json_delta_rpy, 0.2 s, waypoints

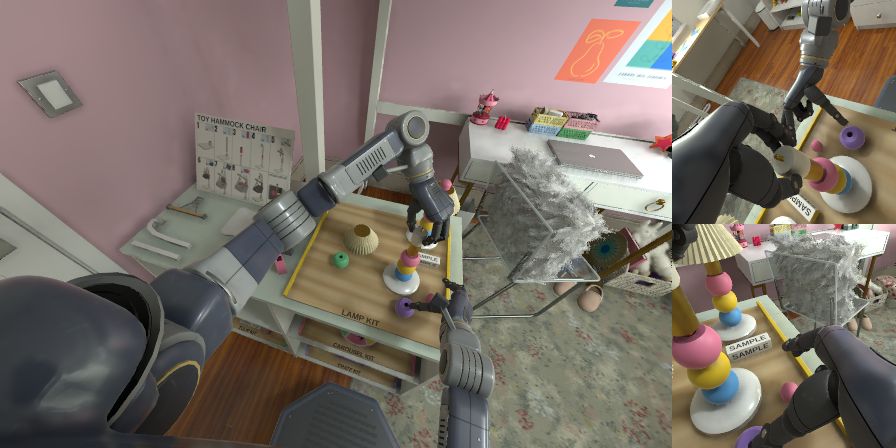R 432 -123 89, 50 45 -74, 73 -67 9, 96, tips 15 -12 123, 24 104 125, 6 106 125, -10 40 66, -22 39 60. L 499 -49 235, 0 -1 -100, 53 85 -1, 28, tips 15 -25 124, 24 -69 125, 6 -68 125, -10 -43 56, -22 -42 51. Base. Camera 94 36 678, 63 20 -75, 31 -95 1

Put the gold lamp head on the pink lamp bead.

{"right": {"position": {"x": 0.0, "y": 0.7, "z": 0.4}, "thumb": {"thumb_x": 0.1, "thumb_y": 0.9, "thumb_z": 0.5}, "index": {"index_x": 0.4, "index_y": 1.6, "index_z": -0.1}, "middle": {"middle_x": 0.1, "middle_y": 0.2, "middle_z": 0.0}, "ring": {"ring_x": -0.6, "ring_y": 0.3, "ring_z": -0.1}, "little": {"little_x": 0.0, "little_y": 0.2, "little_z": -0.3}}, "left": {"position": {"x": -0.4, "y": 0.3, "z": -1.1}, "rotation": {"roll": 0.4, "pitch": 0.0, "yaw": 10.5}, "grip": 0.32, "thumb": {"thumb_x": -0.1, "thumb_y": 0.4, "thumb_z": -0.3}, "index": {"index_x": 0.0, "index_y": -2.0, "index_z": 0.0}, "middle": {"middle_x": 0.0, "middle_y": -2.0, "middle_z": 0.0}, "ring": {"ring_x": -0.1, "ring_y": -0.2, "ring_z": -0.1}, "little": {"little_x": 0.4, "little_y": 0.0, "little_z": -0.1}}, "base": {"forward": 0.4, "left": 0.1, "turn_left": 0.0}}
